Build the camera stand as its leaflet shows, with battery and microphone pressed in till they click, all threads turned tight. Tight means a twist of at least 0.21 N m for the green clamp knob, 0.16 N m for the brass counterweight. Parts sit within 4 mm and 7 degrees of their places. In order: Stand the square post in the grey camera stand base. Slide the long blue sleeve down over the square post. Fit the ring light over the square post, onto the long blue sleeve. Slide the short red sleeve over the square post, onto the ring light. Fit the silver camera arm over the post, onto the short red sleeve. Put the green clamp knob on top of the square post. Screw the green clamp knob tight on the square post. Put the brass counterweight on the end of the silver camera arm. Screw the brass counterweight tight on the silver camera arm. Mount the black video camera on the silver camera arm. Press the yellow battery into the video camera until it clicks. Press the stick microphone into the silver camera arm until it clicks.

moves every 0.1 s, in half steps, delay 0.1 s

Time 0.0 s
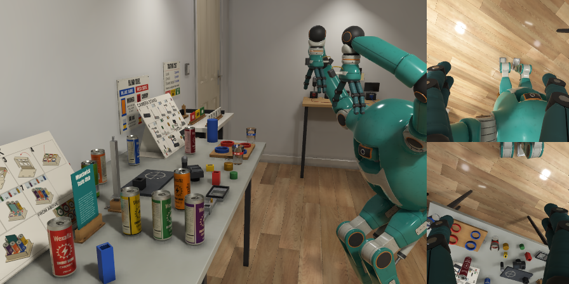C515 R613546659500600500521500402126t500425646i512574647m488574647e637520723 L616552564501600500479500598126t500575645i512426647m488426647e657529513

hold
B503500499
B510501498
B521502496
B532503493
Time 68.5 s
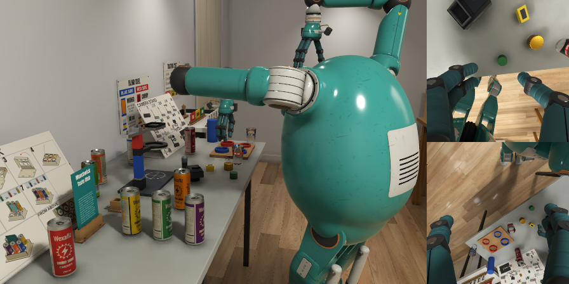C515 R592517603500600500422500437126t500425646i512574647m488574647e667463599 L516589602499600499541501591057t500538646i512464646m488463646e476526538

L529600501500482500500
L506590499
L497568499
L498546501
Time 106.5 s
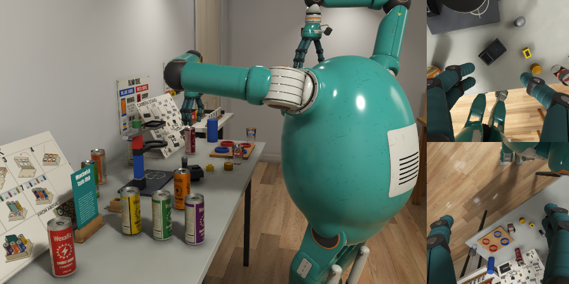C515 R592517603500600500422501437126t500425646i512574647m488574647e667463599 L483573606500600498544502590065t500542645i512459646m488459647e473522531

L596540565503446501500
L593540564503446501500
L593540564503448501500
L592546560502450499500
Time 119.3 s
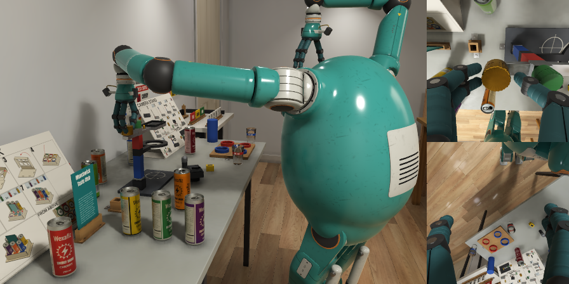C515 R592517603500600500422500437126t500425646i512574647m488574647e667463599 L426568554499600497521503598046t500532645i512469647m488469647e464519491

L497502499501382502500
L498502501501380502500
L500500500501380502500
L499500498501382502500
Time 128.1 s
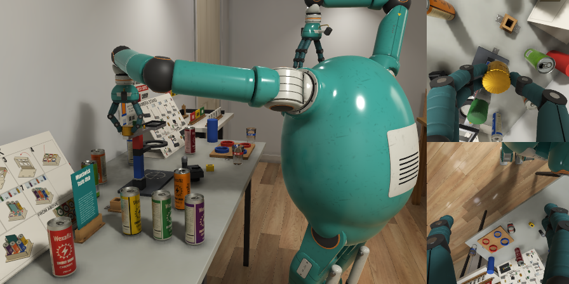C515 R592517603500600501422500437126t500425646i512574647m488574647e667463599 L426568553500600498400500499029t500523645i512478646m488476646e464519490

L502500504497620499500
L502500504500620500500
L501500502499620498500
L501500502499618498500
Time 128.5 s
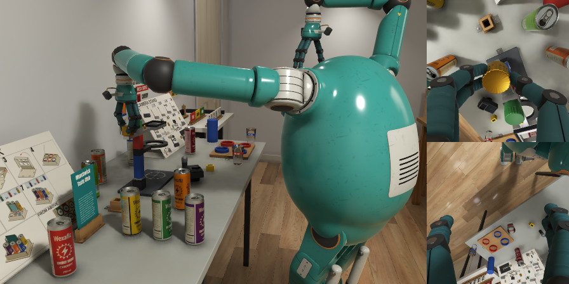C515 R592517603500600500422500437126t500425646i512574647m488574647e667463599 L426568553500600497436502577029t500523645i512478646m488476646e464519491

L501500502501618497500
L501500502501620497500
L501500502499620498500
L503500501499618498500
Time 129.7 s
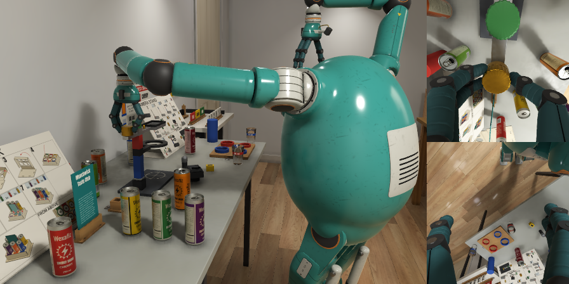C515 R592517603500600500422500437126t500425646i512574647m488574647e667463599 L427569553499600497593500464029t500523645i512478646m488476646e464520491

L499500498499584498500t500502500i500498500m500498500
L500500500499536498500t500502500i500497500m500497500
L500500500500474500500t500502500i500496500m500496500
L501500502501420502500t500505500i500494500m500495500
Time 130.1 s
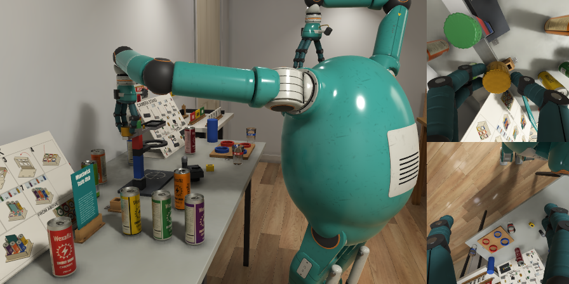C515 R592517603500600500422500437126t500425646i512574647m488574647e667463599 L427569553499600497568498427035t500526645i512475646m488473647e464520490

L501500502501390502500t500505500
L501500502501382502500m500498500
L499500503501380502500i500498500
L498500501502380504500
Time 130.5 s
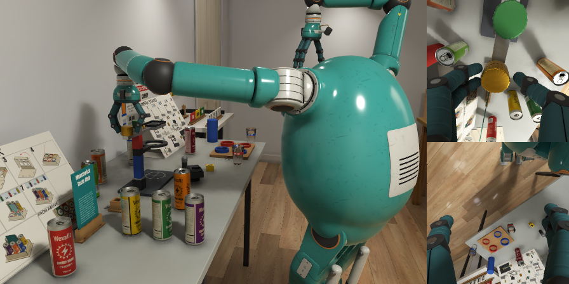C515 R592517603500600500422500437126t500425646i512574647m488574647e667463599 L427569553500600497600500497045t500531645i512470646m488469647e464520491

L498500501502382504500
L498498501501382502500
L498500501501382502500
L500500500501380502500
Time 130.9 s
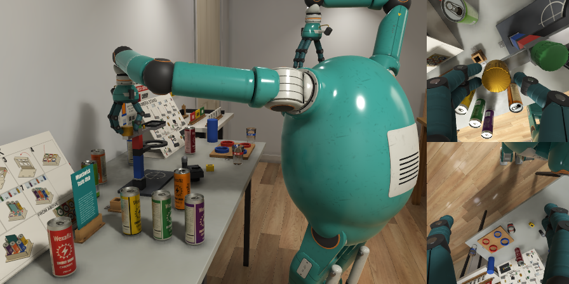C515 R592517603500600500422500437126t500425646i512574647m488574647e667463599 L426568554500600497566502575045t500532645i512469646m488469647e464520491

L499500498502380504500
L499500498502380504500e501492497
L497500499501382502500
L498498501501382502500
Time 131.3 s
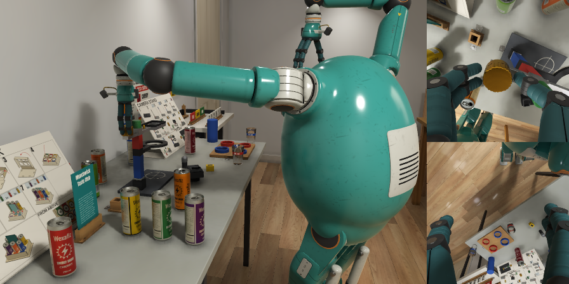C515 R592517603500600500422500437126t500425646i512574647m488574647e667463599 L426568553499600497484503599045t500532645i512469646m488469647e464519491

L500502500501382502500
L499500498502380504500
L499500498501380502500
L501500497501382502500
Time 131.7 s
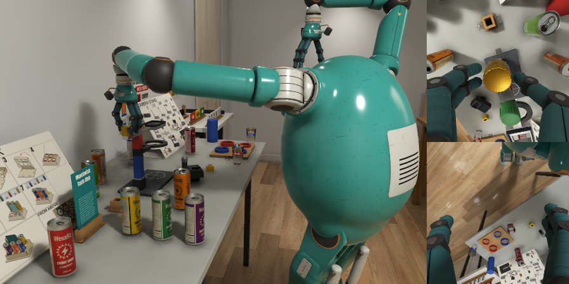C515 R592517603500600500422500437126t500425646i512574647m488574647e667463599 L426568553499600497414501551045t500532645i512469646m488469647e464519491

L502500499501382502500
L500500500501380502500
L500500500501380502500
L502500499502382504500
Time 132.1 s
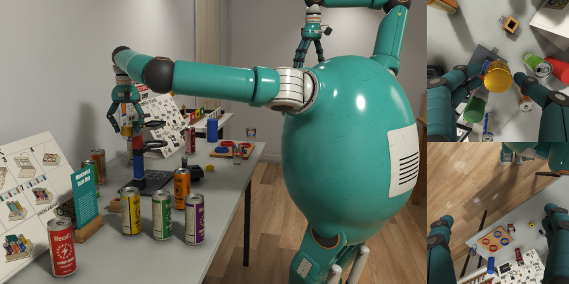C515 R592517603500600500422500437126t500425646i512574647m488574647e667463599 L426568553500600497406499467045t500532645i512469646m488469647e464519491

L502500499502382504500e500492496
L502500499501380502500t500499500i500501500m500502500
L502500499501380502500t500496500i500505500m500505500
L500498500501382502500m500505500
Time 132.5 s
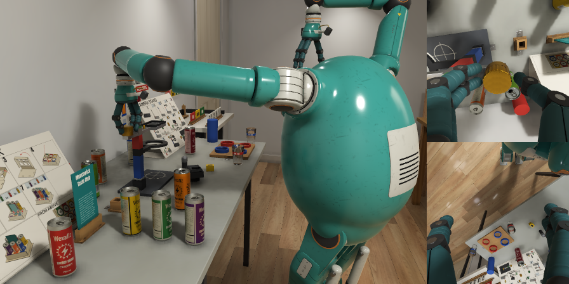C515 R592517603500600500422500437126t500425646i512574647m488574647e667463599 L427569553499600497465497406044t500531645i512470646m488470647e464518490

L500500500501416502500t500496500i500505500m500505500
L500500500500464500500t500496500i500505500m500505500
L500500500500492500500t500496500i500505500m500506500
Lt500501500i500505500m500501499
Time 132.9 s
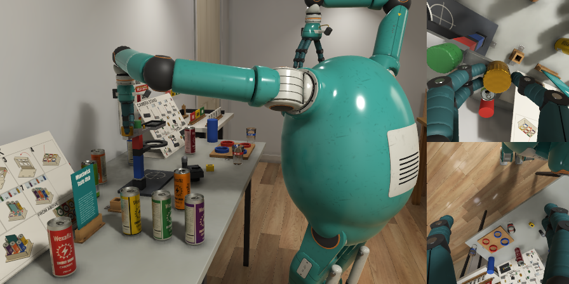C515 R592517603500600500422500437126t500425646i512574647m488574647e667463599 L427568553500600497513497401034t500527645i512476646m488475647e465518491

L502500499500502500500t500496499i500503499m500504499
L500500500500536500500t500479493i500514496m500516495
L499500498499582498500t500465484i500524490m500527490
L499500498499610498500t500460478i500530486m500532486
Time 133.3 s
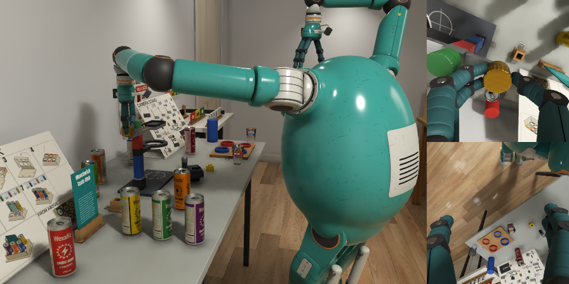C515 R592517603500600500422500437126t500425646i512574647m488574647e667463599 L427568553499600497495497400031t500525645i512478646m488476647e465518490

L498500501499618498500
L498500501499618498500i500531486m500534485
L498500501499618498500
L499500503499620498500
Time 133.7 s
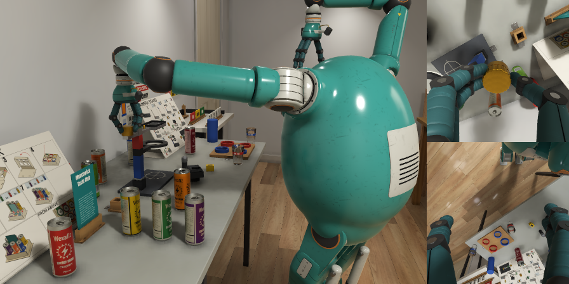C515 R592517603500600500422500437126t500425646i512574647m488574647e667463599 L426568553499600498421498438029t500523644i512478646m488476646e464519490

L499500503499620498500
L501500502497620499500
L501500502497620499500e501494502
L502500504499620498500
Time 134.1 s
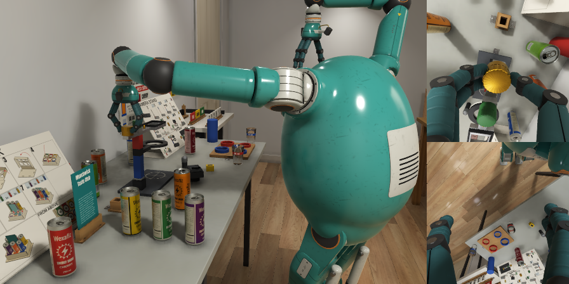C515 R592517603500600500422500437126t500425646i512574647m488574647e667463599 L426569553499600497402500521029t500523644i512478646m488476646e464519491

L501500502499618498500
L501500502499618498500
L501500502499618498500
L501500502499620498500
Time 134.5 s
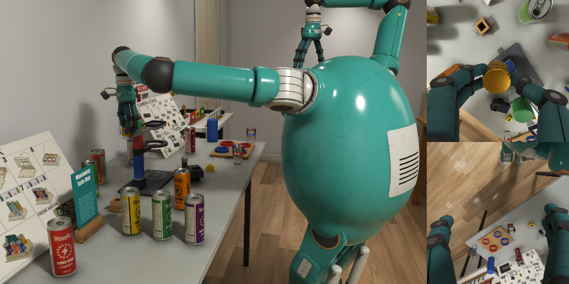C515 R592517603500600500422500437126t500425646i512574647m488574647e667463599 L426569553500600497454503589029t500523644i512478646m488476646e464519491

L501500502499620498500
L501500502501618497500
L503500501501618497500
L502500499501620497500
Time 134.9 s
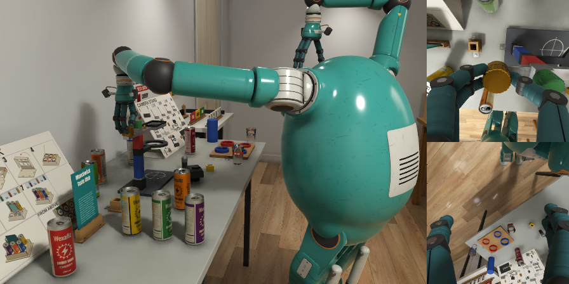C515 R592517603500600500422500437126t500425646i512574647m488574647e667463599 L426569553500600497538503592029t500523644i512478646m488476646e464520492

L502500499499620498500
L502500499499618498500
L502500499500618496500
L501500497500620496500
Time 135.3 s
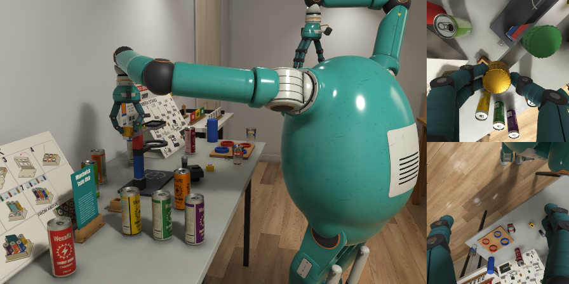C515 R592517603500600500422500437126t500425646i512574647m488574647e667463599 L427569553499600497595502530029t500523644i512478646m488476646e464520491

L501500497498618496500t500465482i500528488m500531487
L499500498499618498500t500483494i500513496m500515496
L500500500498618496500t500501500i500500501m500500501e502494499
L501500497498584496500t500502500i500498500m500498500
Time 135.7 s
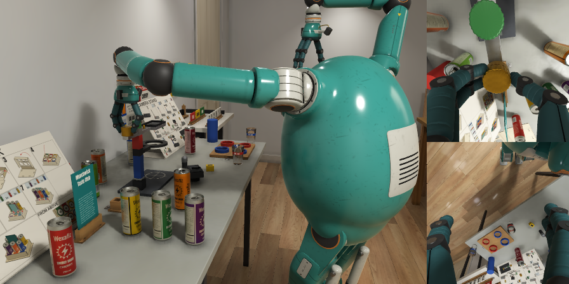C515 R592517603500600500422500437126t500425646i512574647m488574647e667463599 L427569553499600497584500446030t500524645i512478646m488476647e464521491

L500500500499536498500t500502500i500497500m500497500
L500502500500476500500t500502499i500496499m500496499
L501500502501422502500t500505500i500493500m500495500
L501500502501392502500i500495500
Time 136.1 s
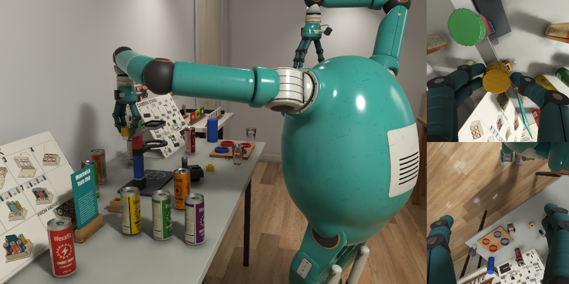C515 R592517603500600500422500437126t500425646i512574647m488574647e667463599 L427569553499600497578499437037t500527644i512474646m488472647e464520491

L499498503501382502500
L498500501502382504500m500499500
L498500501502382504500t500501501
L500500500501384502500
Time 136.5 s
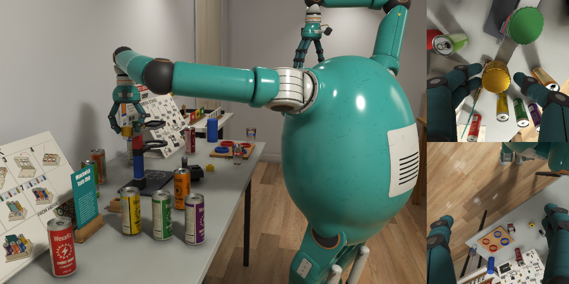C515 R592517603500600500422500437126t500425646i512574647m488574647e667463599 L427569553499600497598501518045t500531645i512470646m488469647e464520491

L498500501501384502500i500499500
L498500501502382504500
L498500501502382504500
L500500500501384502500
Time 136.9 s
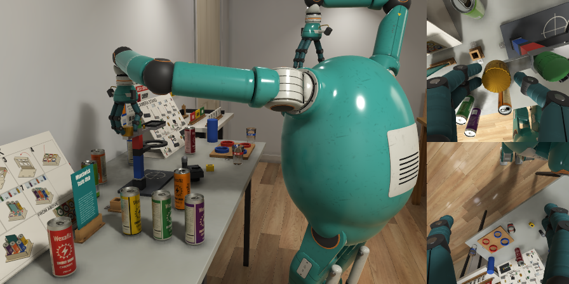C515 R592517603500600500422500437126t500425646i512574647m488574647e667463599 L426569554499600497550503586046t500532646i512469646m488469647e464520491

L500500500501382502500
L497500499501382502500
L497500499501384502500t500498500i500501500m500502500e501492497
L499500498501384502500t500495500i500505500m500506500
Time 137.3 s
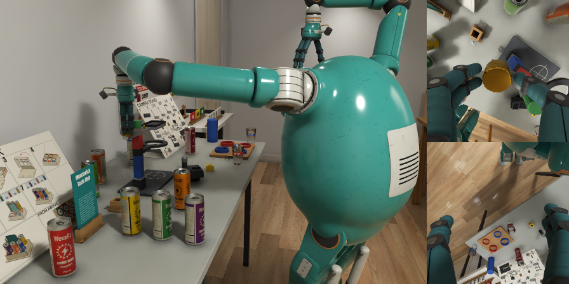C515 R592517603500600500422500437126t500425646i512574647m488574647e667463599 L426569553500600497467502594046t500532646i512469646m488469647e464520491

L499500498502384504500t500495500
L500498500501416502500t500494500i500505500m500506500
L502500499500462500500t500494500i500504501m500506500
Lt500499500i500504501m500506500
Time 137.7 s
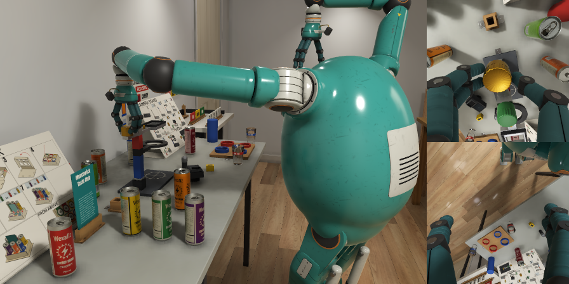C515 R592517603500600500422500437126t500425646i512574647m488574647e667463600 L426569553500600498414501551035t500527646i512474646m488475647e464519491

L500500500t500496499i500502500m500503499
Lt500480492i500514495m500515495
L500502500500518500500t500465483i500524490m500525489
L500500500500558500500t500459476i500530486m500532485
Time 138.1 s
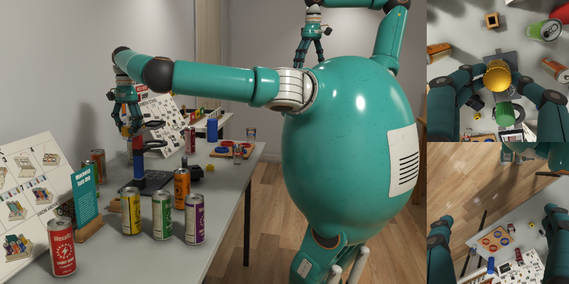C515 R592517603500600500422500437126t500425646i512574647m488574647e667463600 L426569553500600497414501552031t500525645i512476646m488477647e464519491

L501500502499592498500t500461478m500531486
L501500502499606498500t500461478i500531487m500532486
L501498502499610498500
L501498502499610498500
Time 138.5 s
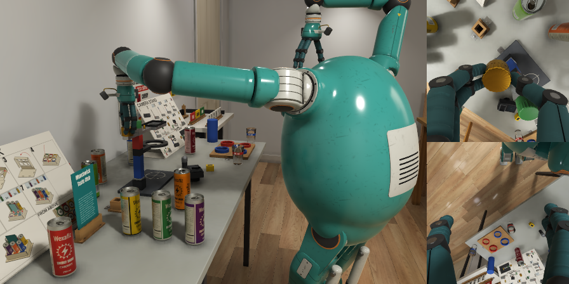C515 R592517603500600500422500437126t500425646i512574647m488574647e667463600 L426569553500600497464503593029t500524645i512477646m488477646e464519491

L501500502499610498500
L501500502501608497500
L503500501501608497500
L503500501501610497500
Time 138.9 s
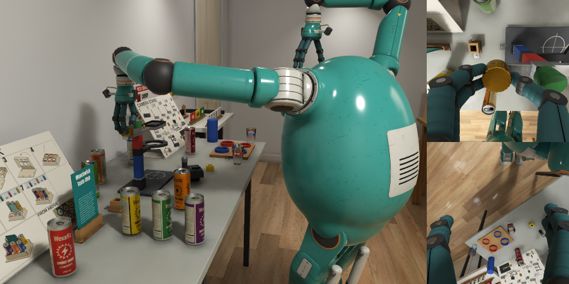C515 R592517603500600500422500437126t500425646i512574647m488574647e667463600 L426569553500600497542503591029t500524645i512477646m488477646e464520491

L500500500499598498500
L500500500499568498500
L501500502502542499500
L501500502502532499500
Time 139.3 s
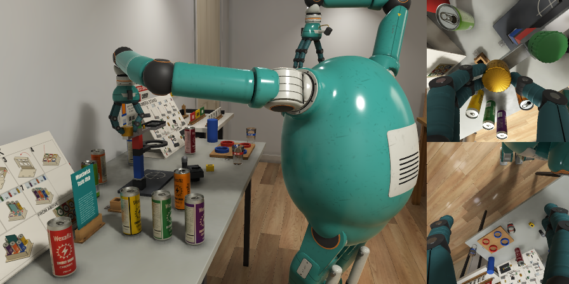C515 R592517603500600500422500437126t500425646i512574647m488574647e667463600 L426569553499600497587502550029t500524645i512477646m488477646e464520491

L503500501501530497500
L503500501499530498500
L501500502499530498500
L501500502500530500500
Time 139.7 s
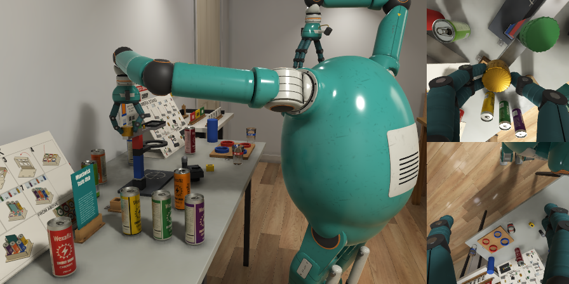C515 R592517603500600500422500437126t500425646i512574647m488574647e667463600 L427569553499600497596502529029t500523645i512477646m488477646e464520491

L501500502502530499500
L503500501501530497500
L503500501501526497500t500462479i500531486
L501500502499520498500
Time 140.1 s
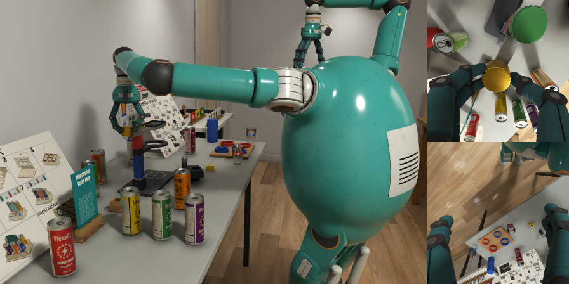C515 R592517603500600500422500437126t500425646i512574647m488574647e667463600 L427569553499600497600501508029t500523645i512476646m488477646e464520491

L501500502499514498500
L503500501499510498500
L503500501502510499500
L503500501502512499500
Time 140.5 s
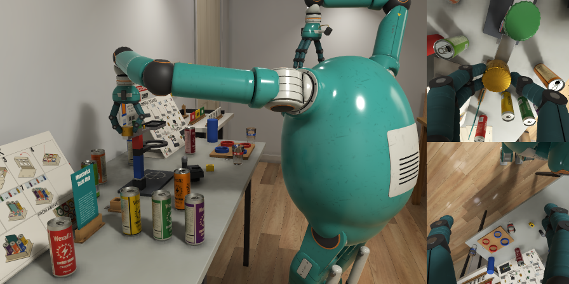C515 R592517603500600500422500437126t500425646i512574647m488574647e667463600 L427569553499600497600501499029t500523645i512477646m488477646e464521491

L500500500500496500500
hold
hold
hold
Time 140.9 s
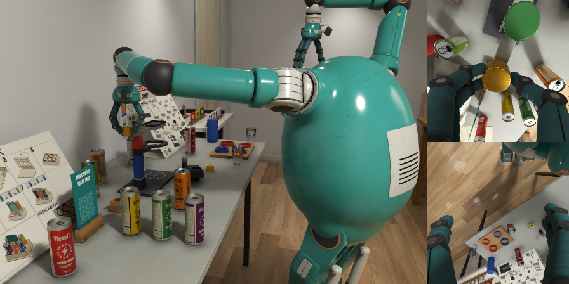C515 R592517603500600500422500437126t500425646i512574647m488574647e667463600 L427569553498600497600501499029t500524645i512477646m488477646e464521491

hold
L501500502499504498500
L501500502499508498500
L500500500500510500500
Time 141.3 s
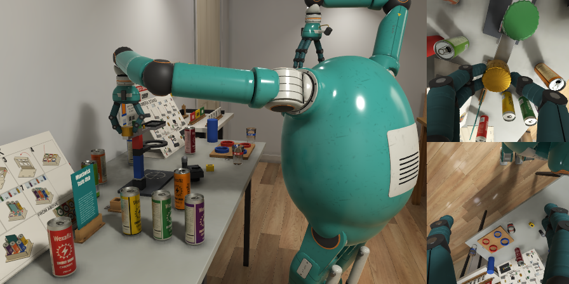C515 R592517603500600500422500437126t500425646i512574647m488574647e667463600 L427569553499600497600501497029t500523645i512477646m488477646e464521491

L500500500500510500500
hold
hold
L501498502t500470486i500525490m500524490
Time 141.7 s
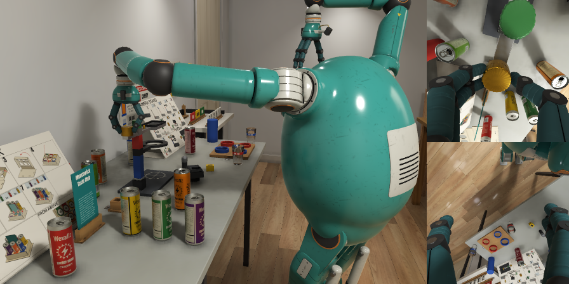C515 R592517603500600500422500437126t500425646i512574647m488574647e667463600 L426569553499600497600501493029t500523645i512477646m488478646e464521491

Lt500489497i500509498m500509498
Lt500501500i500499500m500499500
Lt500502500i500498500m500498500
L500498500t500503500i500497500m500497500
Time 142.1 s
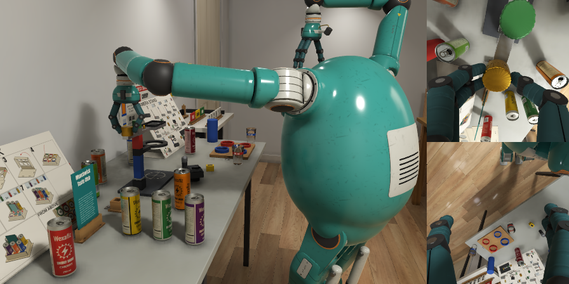C515 R592517603500600500422500437126t500425646i512574647m488574647e667463600 L426569553499600497600501493033t500526645i512475647m488476647e464521491

Lt500503500i500497500m500497500
Lt500507500i500494500m500493500
Lt500505500i500495500
hold
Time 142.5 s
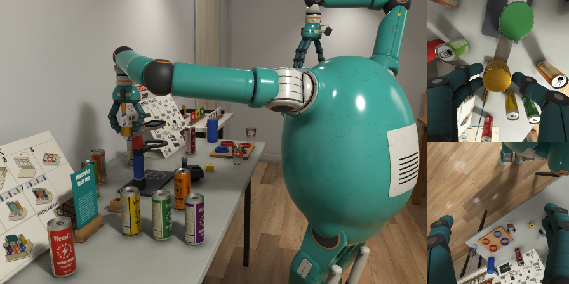C515 R592517603500600500422500437126t500425646i512574647m488574647e667463600 L426569553499600497600501492043t500531645i512470647m488471647e464520491

L499500498
hold
hold
hold
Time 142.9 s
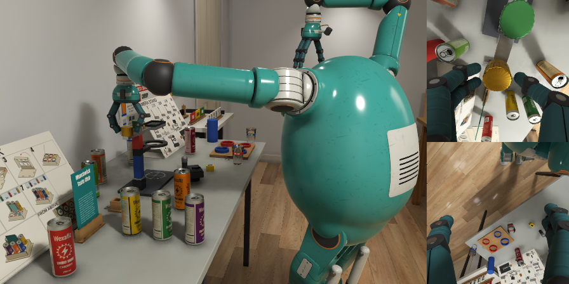C515 R592517603500600500422500437126t500425646i512574647m488574647e667463600 L426568553499600497600501492047t500532645i512468647m488468647e464520491

L500474500
L503448501t500505501i500496500m500496500
L506428504t500513501i500487500m500488500
L516432511502498499500t500515500i500485500m500486500
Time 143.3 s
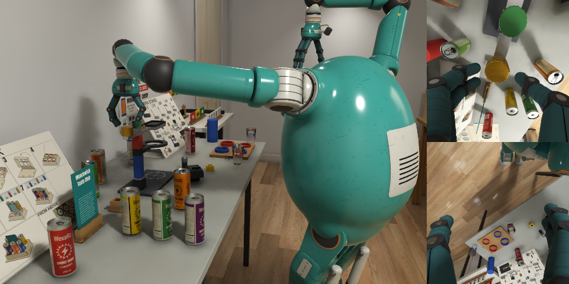C515 R592517603500600500422500437126t500425646i512574647m488574647e667463600 L427561553499600497600501492051t500535646i512466647m488466647e464518492

L545458533506492499500i500489500
L577490556512486502500
L595508568513482501500
L600514570515480500500
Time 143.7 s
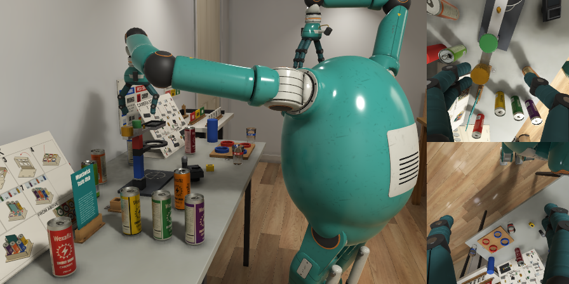C515 R592517603500600500422500437126t500425646i512574647m488574647e667463600 L438554562498600503600502499077t500548645i512454647m488454647e465516493

L602518573517480499500
L604518573517480499500
L604516573515480500500
L601518572515480500500
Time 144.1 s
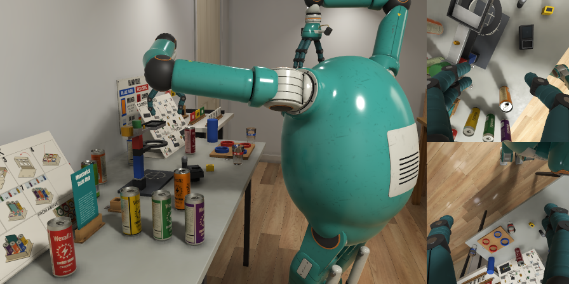C515 R592517603500600500422500437126t500425646i512574647m488574647e667463600 L460558578496599514599502514077t500548645i512454647m488453647e464518496

L595534568515480500500e502514545
L585556561513482499500
L560586543511488500500
L532612523506494499500
